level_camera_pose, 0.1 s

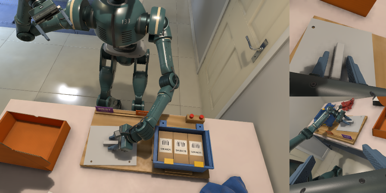R -361 501 696, 61 54 -58, -78 26 -57, 110. L -116 817 296, -73 69 -1, -1 1 100, 40. Base. Camera 868, 4 82 57, 100 -5 0
R410625424561554442422526443110 L471704324427569499499501600040 B500500500

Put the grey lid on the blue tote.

L471704324427569499499501600012
